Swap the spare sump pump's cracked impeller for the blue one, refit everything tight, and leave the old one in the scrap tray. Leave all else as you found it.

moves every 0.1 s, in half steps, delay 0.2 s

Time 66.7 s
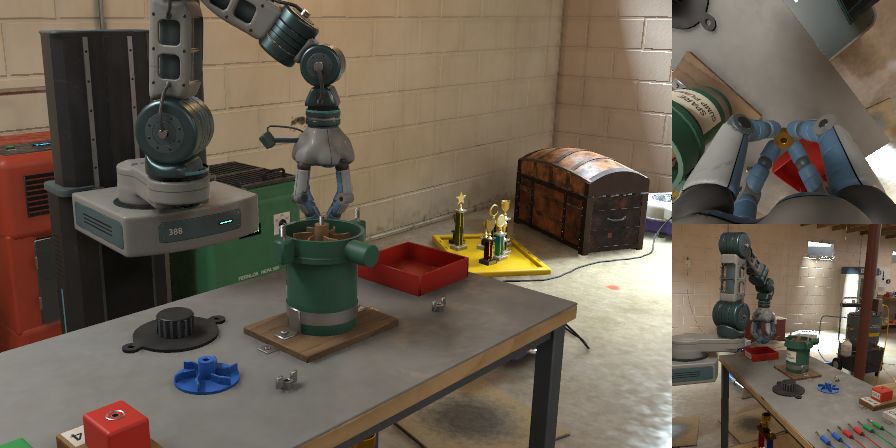C515 R497584580500600500574500567020t500481657i519500657m500520657r480500657e438478588

R498584501500528500500i479497489m501480489r521497489
R499562498502514499500i479497489m501480489r521497489
R500538500i479497489m501480489r521497489
R502520499i479497489m501480489r521497489
R502508499499500498500i479497489m501480489r521497489
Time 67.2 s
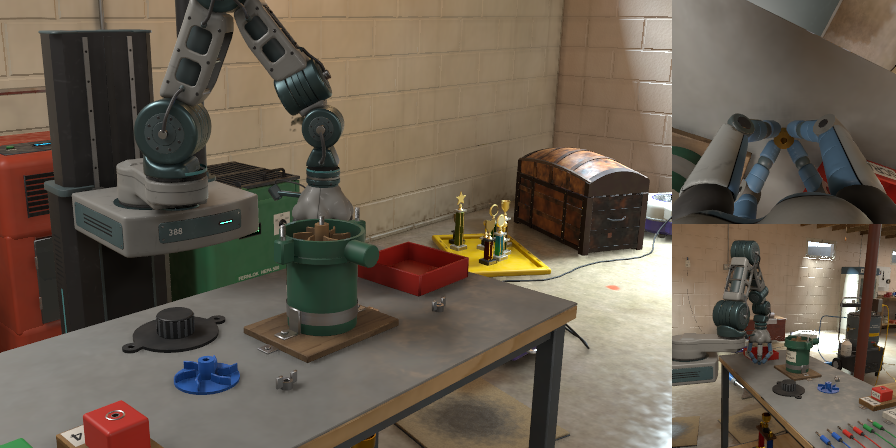C515 R496608583499600500593500537020t500481657i519500657m500520657r480500657e457483586

R500502500i479497488m501480489r521497489
Ri479497488m501480489r521497489
Ri479497488m501480489r521497489
Rt500510495i484498492m501485492r516498492
Rt500503499i494499498m500495498r506499498
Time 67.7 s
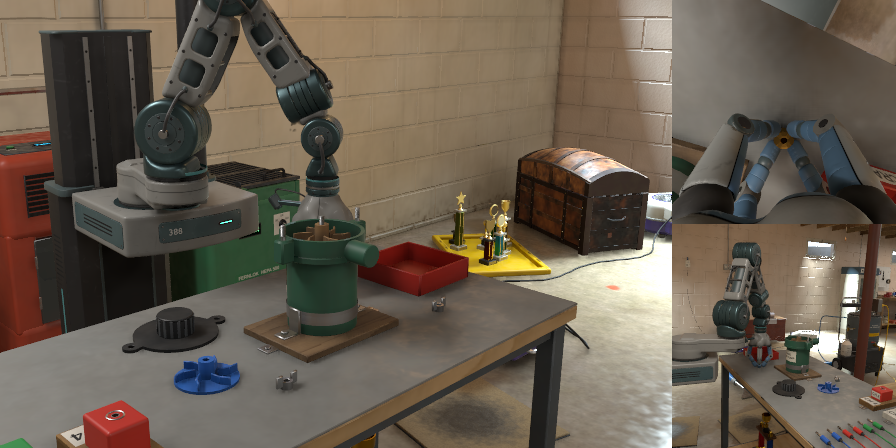C515 R496611583500600500593500536020t500481657i519500657m500519657r480500657e459484586

R500498500t500499500i501500500m500501500r499500500
R500496500t500497500i503500500m500503500r497500500
R500494500t500495500i505500500m500505500r495500500
R500478500t500489499i512500499m500511499r489500499
R499460498t500490500i510500500m500509500
R499434496t500494500r494500500
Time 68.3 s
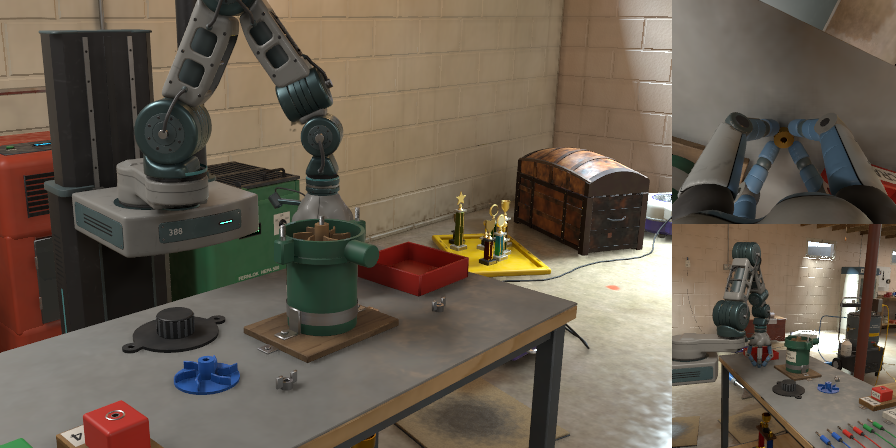C515 R496610583500600500593500536026t500478657i522500658m500523657r477500658e458484586

R500412494
R501390486
R501378473
R501378455
R502386438
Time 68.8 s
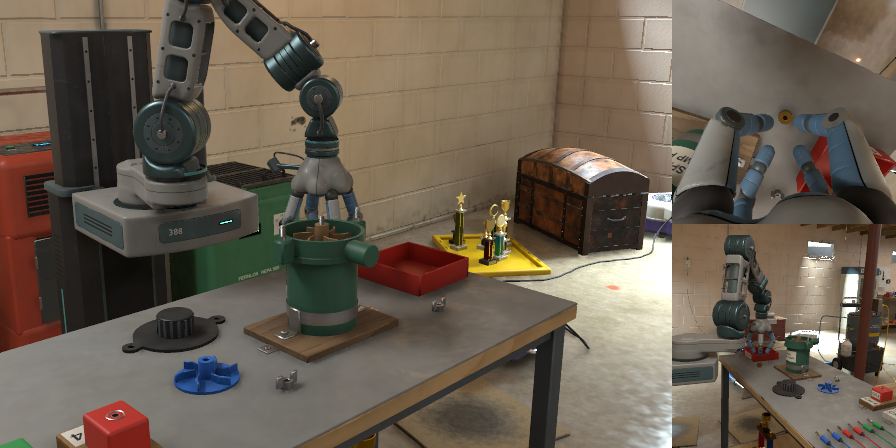C515 R496591582501600500593499536044t500468657i531500657m500531657r468500658e441478587

R503402418
R503420400
R502444382
R502466377
R503488384
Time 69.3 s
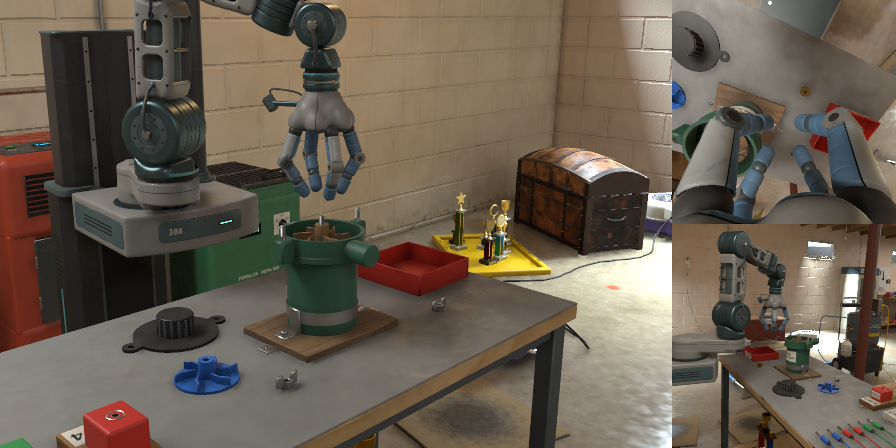C515 R497562563501600500593499536044t500468657i532500657m500531657r468500658e430478585

R503506400
R502522432
R501530465
R500522487
hold
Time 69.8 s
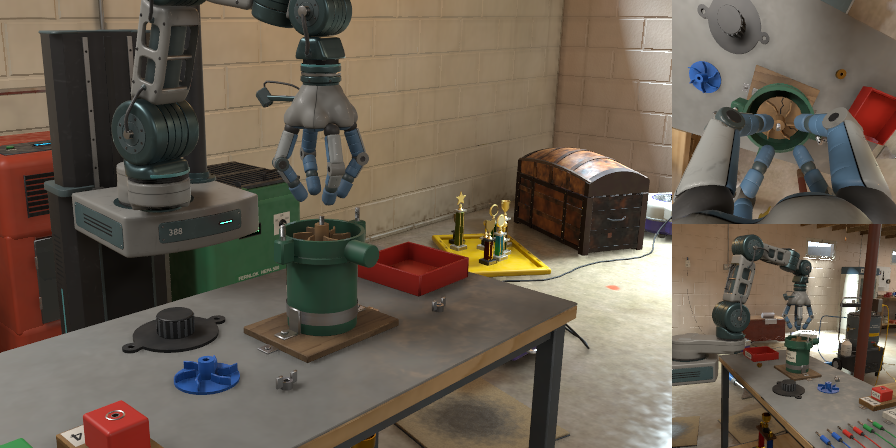C515 R497560536500600501593500536044t500468657i532500657m500531657r468500658e438480575

R500502500
hold
hold
hold
R500522500t500511500i488500500m500489500r513500500
R500542500
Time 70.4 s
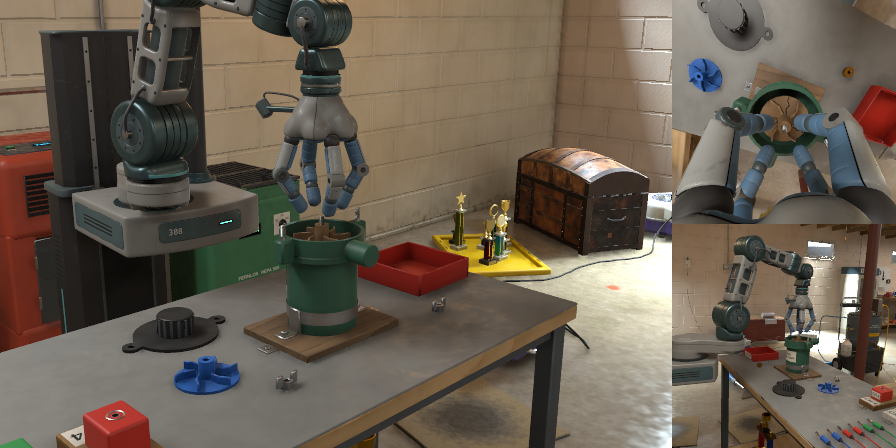C515 R497563535500600500593500536044t500468657i532500657m500531657r468500658e439480574

R500542500t500511500i488500500m500488500r513500500
R500528500t500501500i497500499m500497499r504500499
Rt500506498i490500496m500490496r510500495
R500504500t500501500i498500499m500498499r503500499
Rt500506498i490500496m500491497r511500496
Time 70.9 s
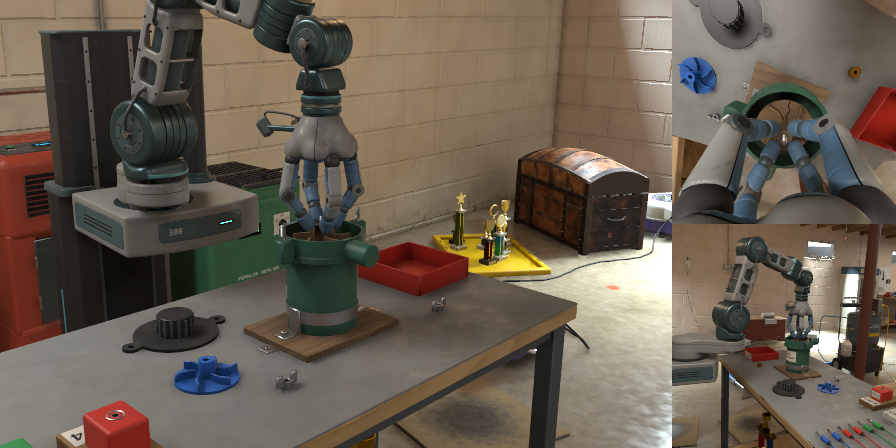C515 R497570535500600500593500536022t500480657i520500658m500520657r481500658e441481573

Rt500510495i482500491m500484492r518500491
Rt500513493i477500488m500479488r523500487
hold
R500498500m500480489
R500490500
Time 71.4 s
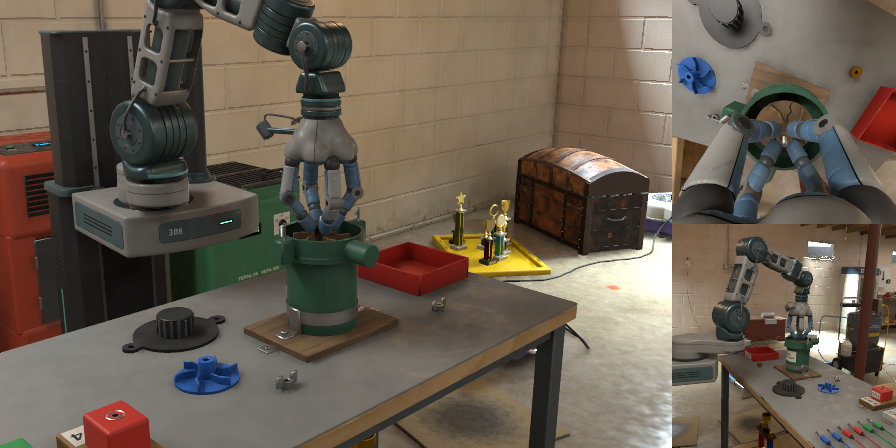C515 R497571535500600500593500536016t500483656i518500657m500518656r483500657e441481573

R500478500
R500466500
R500456500
R500444500
R503438503
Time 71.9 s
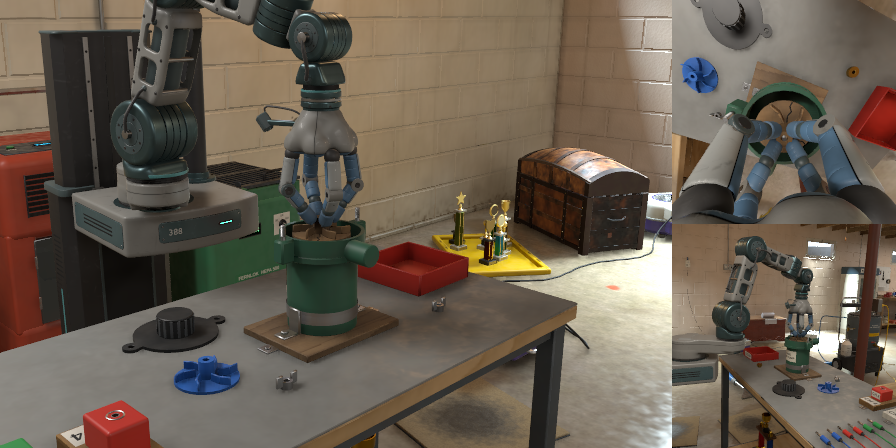C515 R497567535500600500593500536016t500483656i518500657m500517656r483500657e440481573

R514450520
R527470540
R545484567
R554492588
R561500598
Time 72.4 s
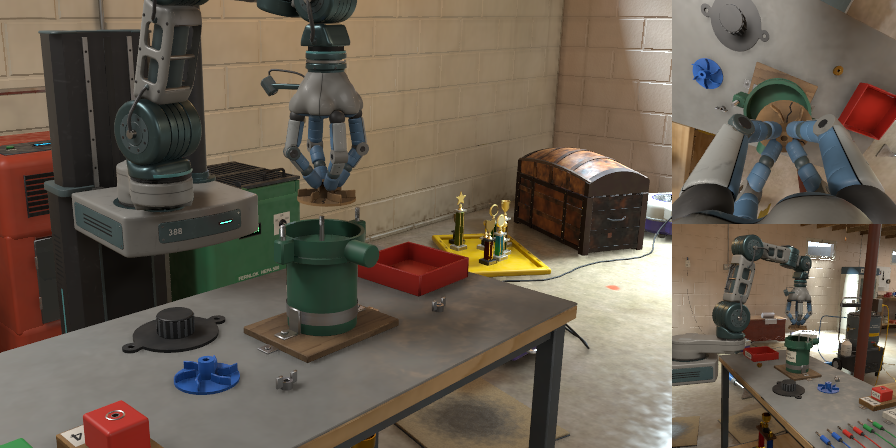C515 R500554539500600500593500536016t500483656i518500657m500517656r483500657e439480577

R565506603
R566512604
R565518603e545506522
R565528600
R561540595
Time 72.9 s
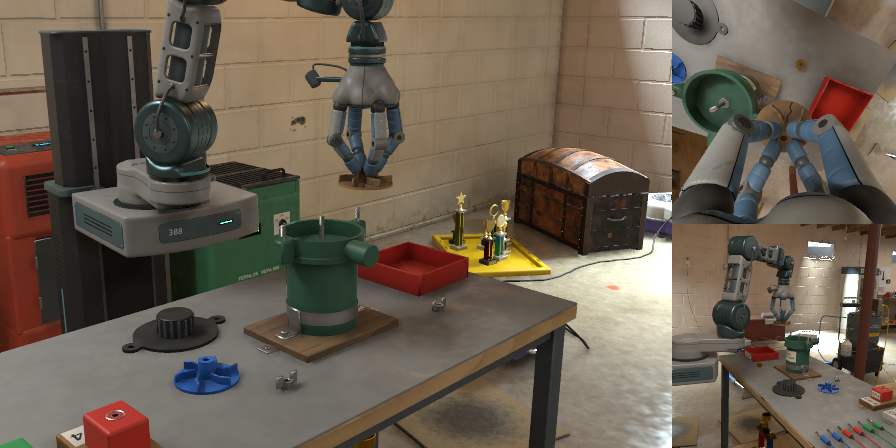C515 R517554565500600500593500536016t500483656i518500657m500517656r483500657e448479585

R558554592
R553568583
R543586568
R533598554
R523598536
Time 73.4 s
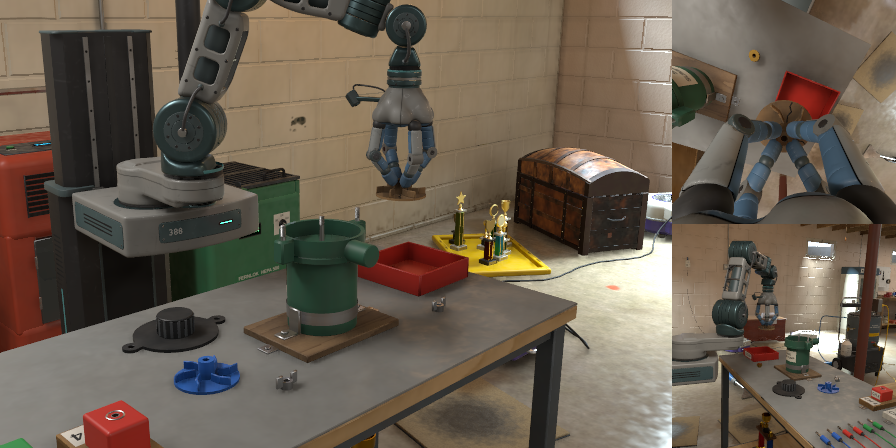C515 R533567590500600500593500536016t500483656i518500657m500517656r483500657e463483592

R513588518
R504570505
R499548498
R499524498
Rt500511495i478501488r523501487
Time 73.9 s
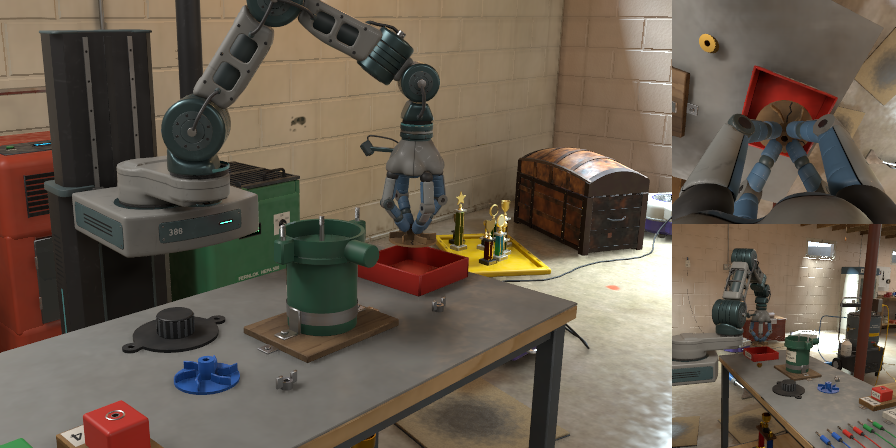C515 R538591599500600500593500536016t500483656i518500657m500517656r483500657e476489596

R499500498
hold
hold
hold
R500522500
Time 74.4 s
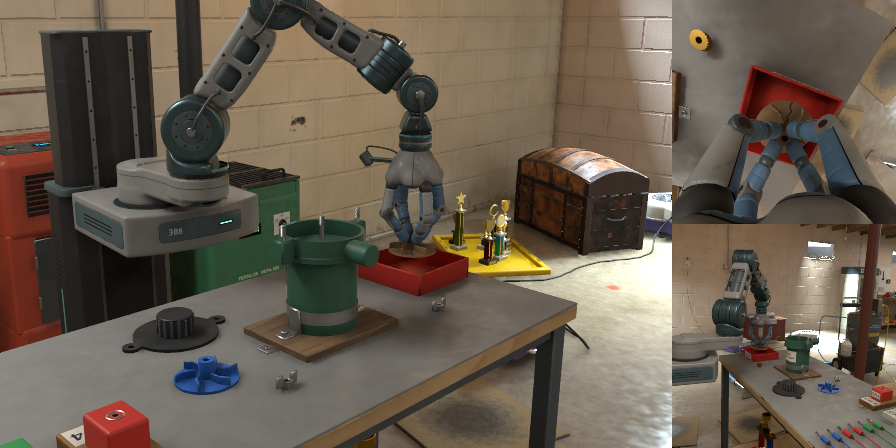C515 R538594599500600500593500536016t500483656i518500657m500517656r483500657e477489596

R500542500
R500550500
R500544500
R500532500
R500518500
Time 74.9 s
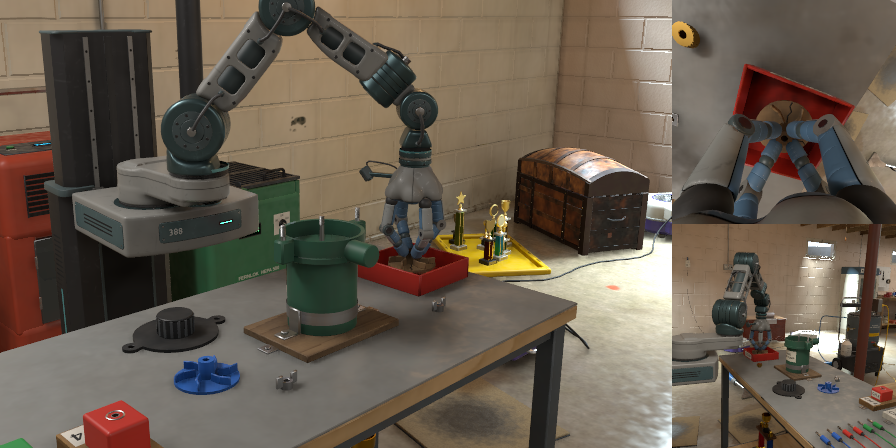C515 R538602599500600500593500536016t500483656i518500657m500517656r483500657e481492596

R500508500
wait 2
Rt500508496i483501491m500485492r517501490
R500498500t500503499i494500497m500495498r506500497
R500496500t500499500i501500500m500501500r499500500
R500492500t500497500i503500500m500503500r497500500
R500478500t500495500i505500500m500505500r495500500
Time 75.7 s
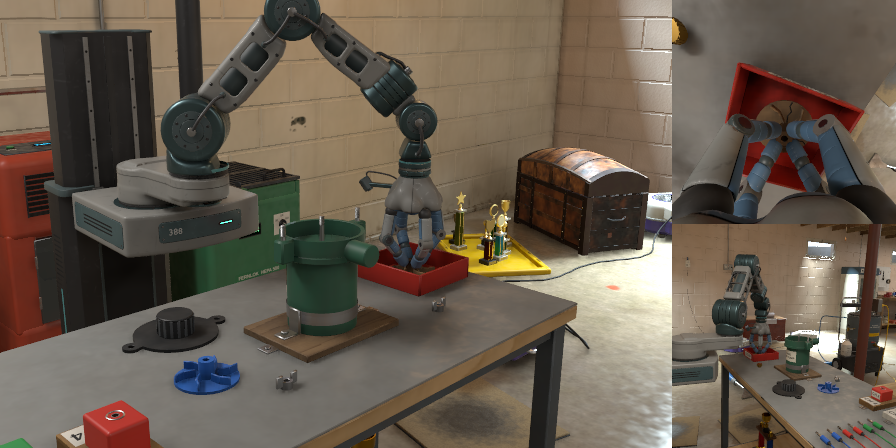C515 R538606599500600500593500536017t500482656i518500657m500518656r483500657e483494597

R499460498t500487500i512500500m500513500r486500500
R497436497t500489501m500511501r488500500
R495416494t500493501
R488398484i503500500r497500500
R480388470
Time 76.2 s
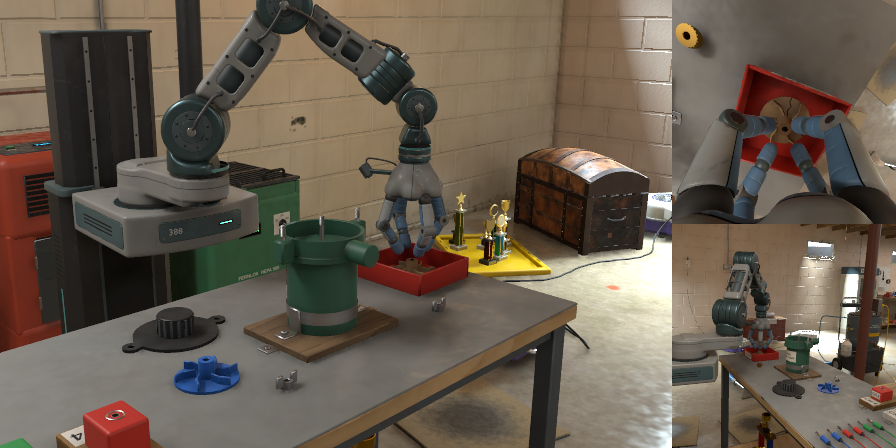C515 R538597599500600500593500536039t500471657i529500657m500529657r472500657e479490596

R468390454
R458398441
R447412427
R440426417
R435442409
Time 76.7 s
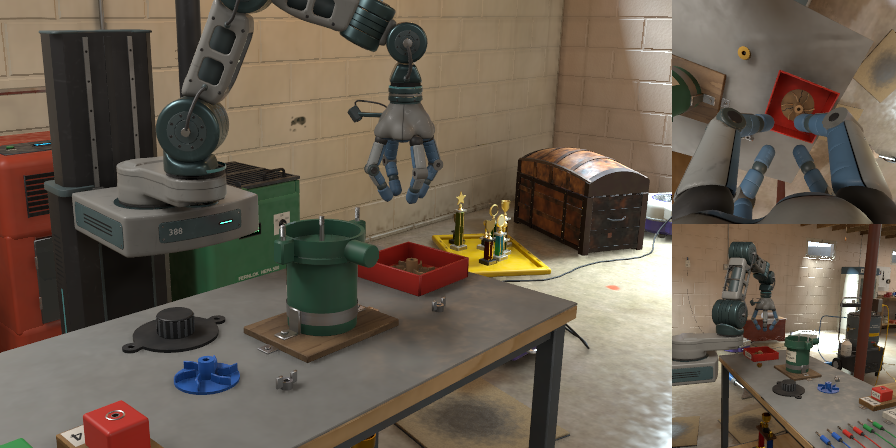C515 R532569589501600500593499536044t500469658i531500657m500531657r469500657e462482592

R431456404
R428468401
R427476399
R427484399e451498468
R425490398
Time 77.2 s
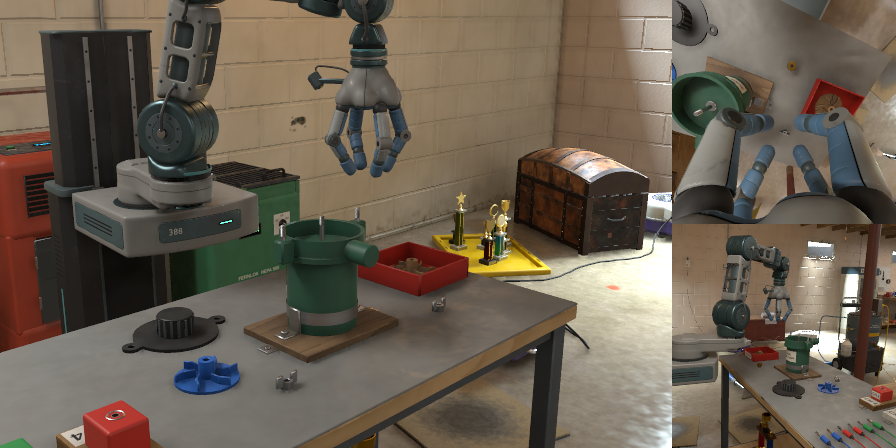C515 R514554565501600500593499536044t500469658i531500657m500531657r469500657e445479585

R424496396
R427502399
R427508399
R425512398
R428520398
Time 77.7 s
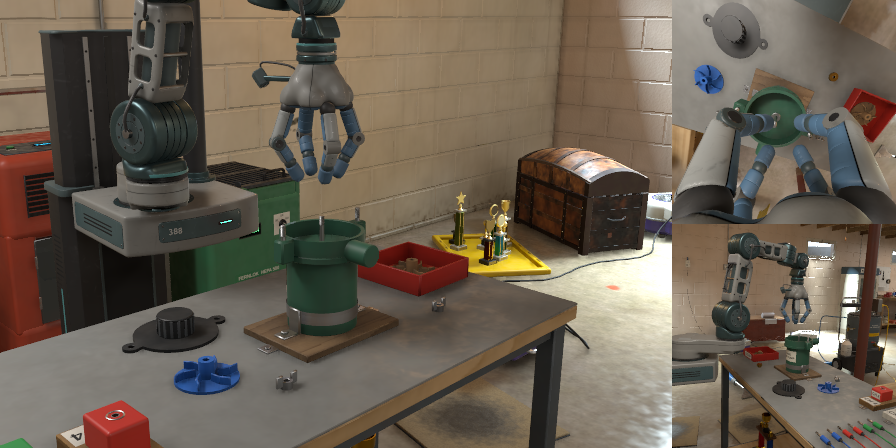C515 R494552538501600500593499537044t500469658i531500657m500531657r469500657e433479577

R431528401
R431540404
R432552408
R438568416
R446582425
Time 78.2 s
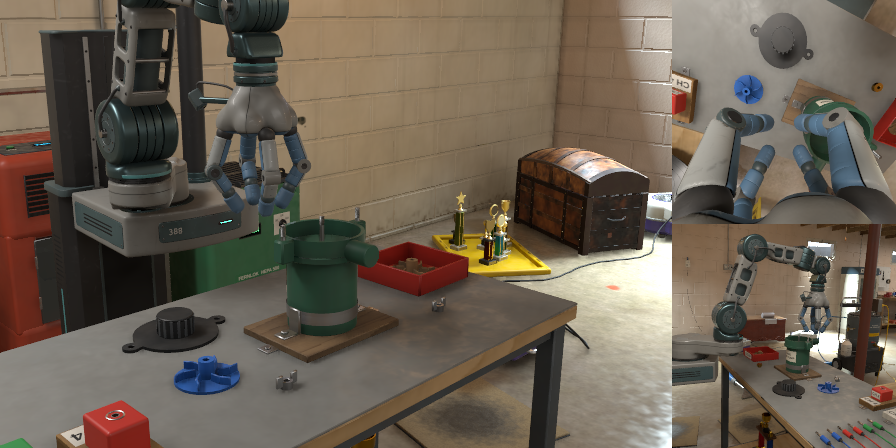C515 R474558511500600501593499537044t500469658i531500657m500531657r469500657e429481566

R458598439
R468606454
R481604472
R491594487
R497574497
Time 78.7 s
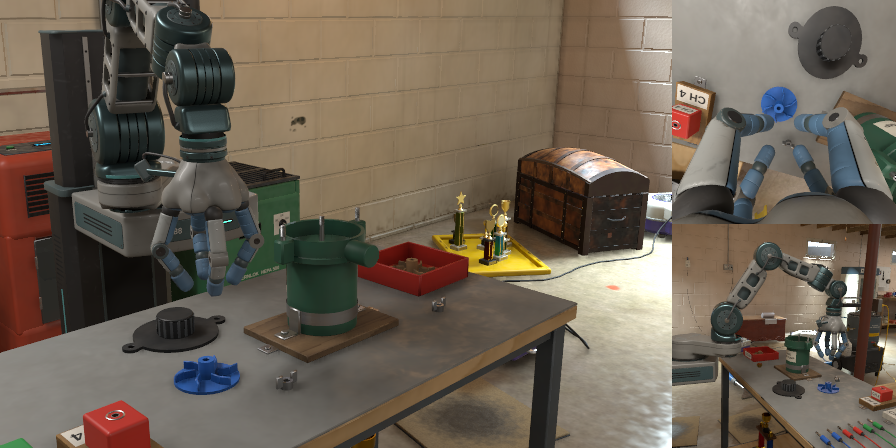C515 R461582492500600501593500536044t500469658i531500657m500531657r469500657e429489550

R500550500
R501526502
hold
hold
hold
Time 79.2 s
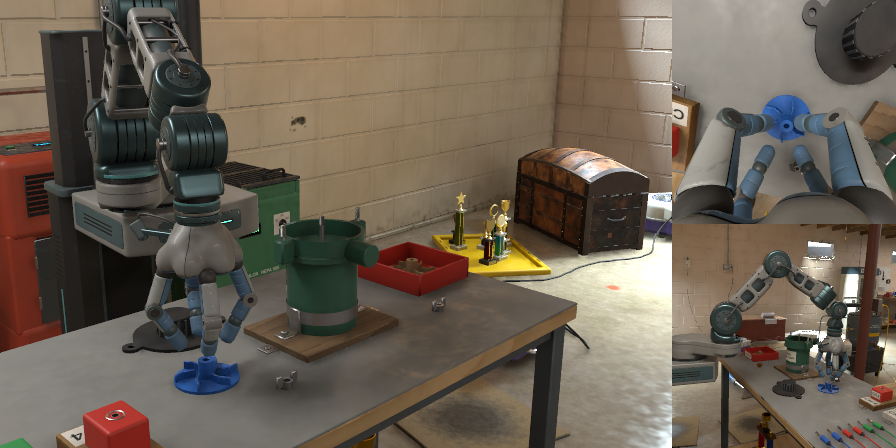C515 R459599490500600500593500536044t500469658i531500657m500531657r469500657e431494544

hold
R503522503t500506500i495500500m500494500r505500500
R502542506t500512500i488500500m500488500r511500500
R501542504t500512500m500488500r512500500
R500526503t500508500i488500500m500489500r512500500
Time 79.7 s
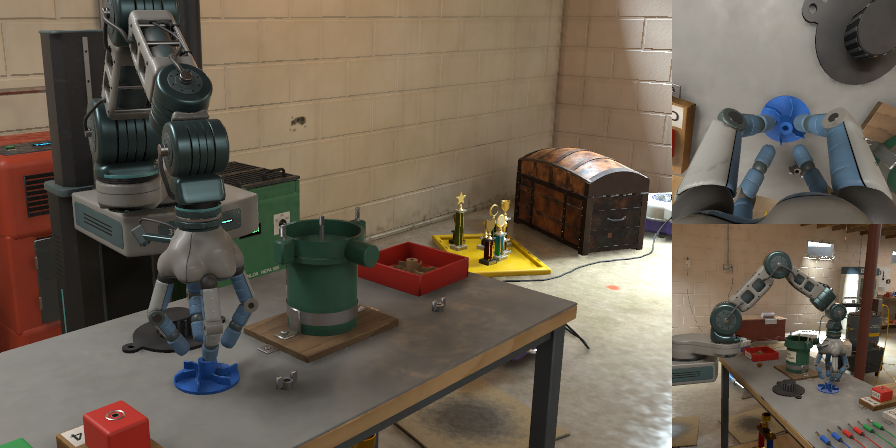C515 R459600491500600500593500536042t500470658i531500657m500530657r469500657e431495543

R498512501t500506500i495500500m500495500r505500500
R500504500t500501500m500499500r504500500
Rt500506497i493500496m500492496r507500496
Rt500511493i484500491m500483490r516500491
Rt500515491i478500487m500477486r521500487
Rt500510495i485500492m500484491r514500492
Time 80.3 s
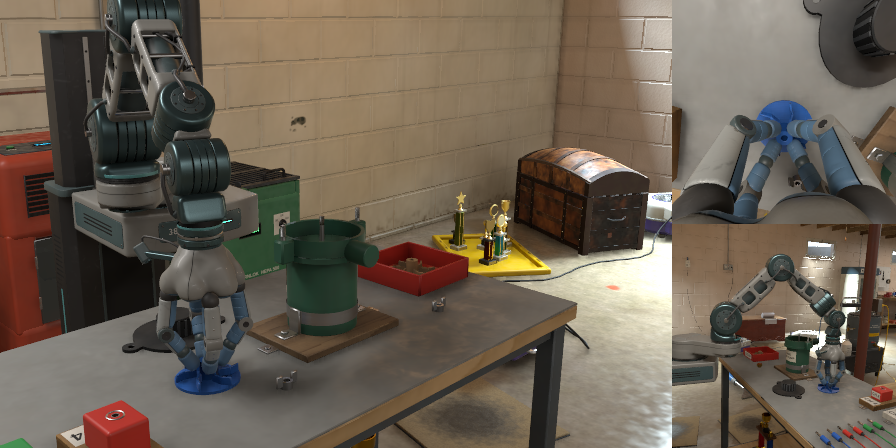C515 R459607491500600500593500536018t500482658i519500658m500519658r482500658e433497541

R500498500t500509496i486500493m500485492r513500493
R500486500
R500470500
R501446502
R503426503t500510495i485500492m500484492r515500492
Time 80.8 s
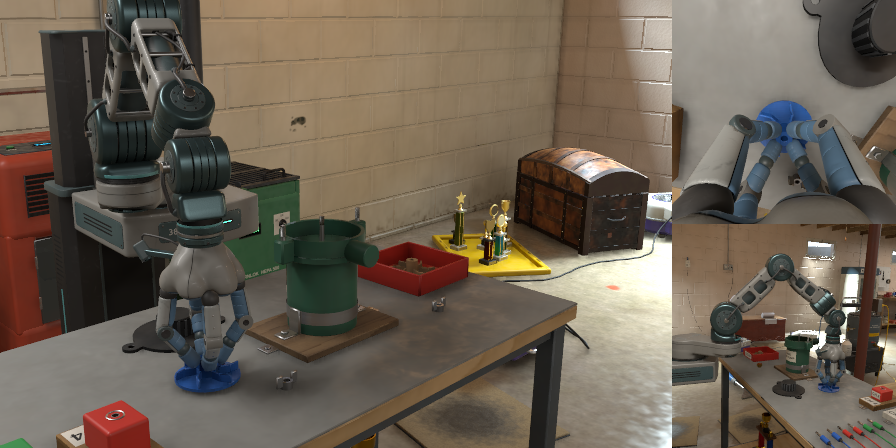C515 R459605491500600500593500536016t500483657i518500657m500518657r483500657e433496542

R507404508t500512494i483500490m500482490r517500491
R510390512t500513493i480500489m500479488r519500489
R520384520t500514493i479500488r520500489e486472541
R528386529
R535394541
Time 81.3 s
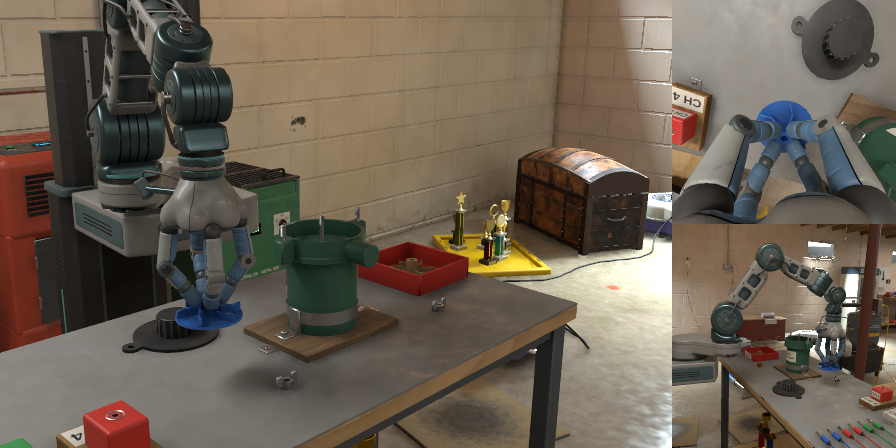C515 R461581493500600499593500536016t500483657i518500657m500518657r483500656e429489550

R546404553
R559420565
R567436575
R573456582
R577472587
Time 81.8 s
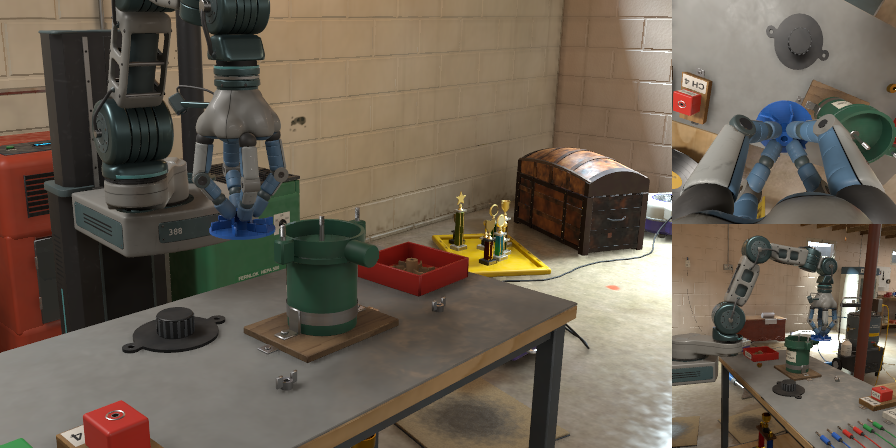C515 R473556507500600499593500536016t500483657i518500657m500518657r483500656e429482563

R578488591
R576502588
R563520570
R543534550
R522536526
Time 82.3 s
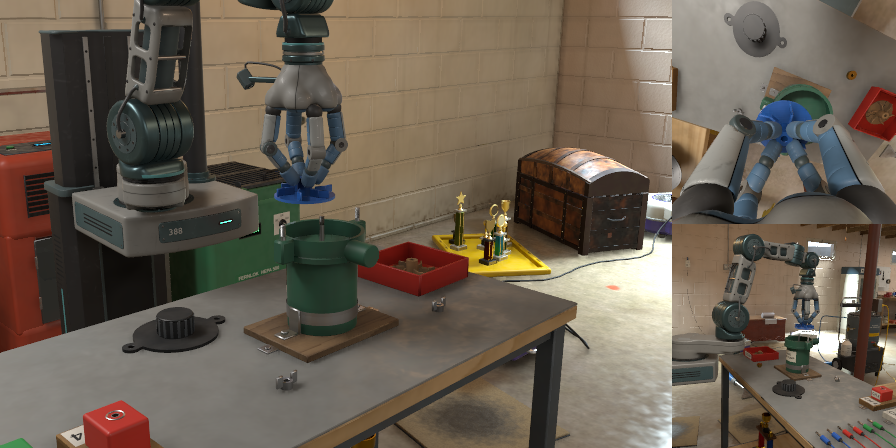C515 R493552530500600499593500536016t500483657i518500657m500518657r483500656e435480573

R508528509
R501516502
R499506498t500509496i486500493m500485492r513500493
hold
hold
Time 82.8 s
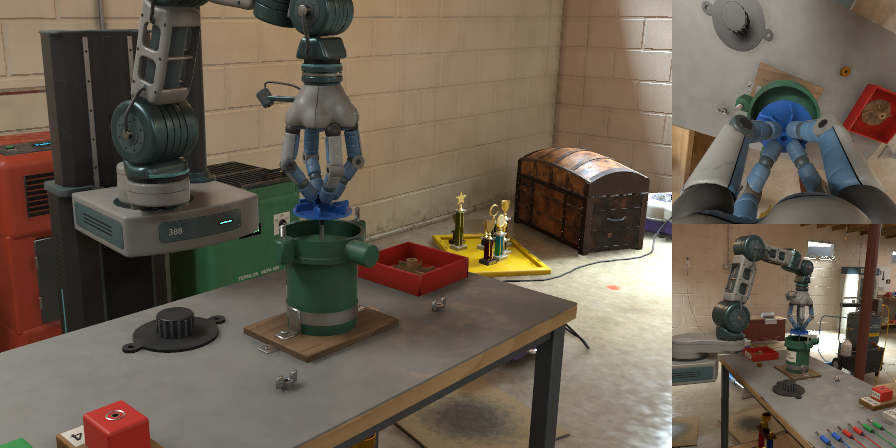C515 R498559535500600500593500536016t500483657i518500657m500518657r483500656e439480574

hold
R500504500
R500508500
R499510498
R499510498
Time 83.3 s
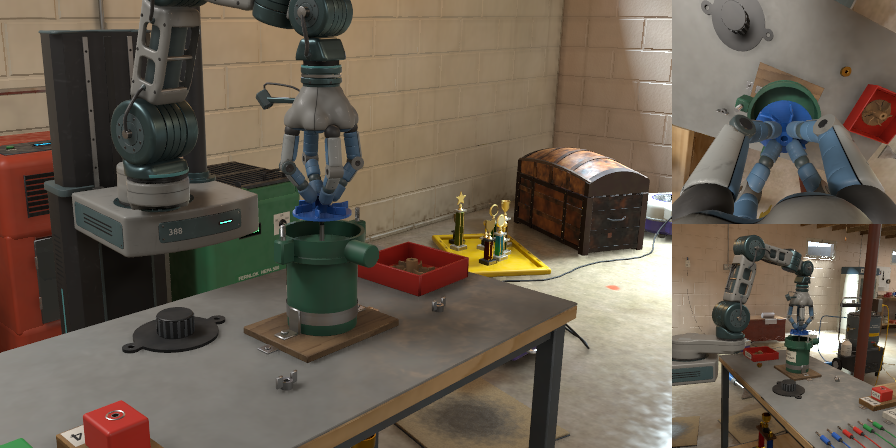C515 R498560535500600500593500536016t500483657i518500657m500518657r483500657e439480574

R500510500
R500510500
R500510500
R500510500
R500512500
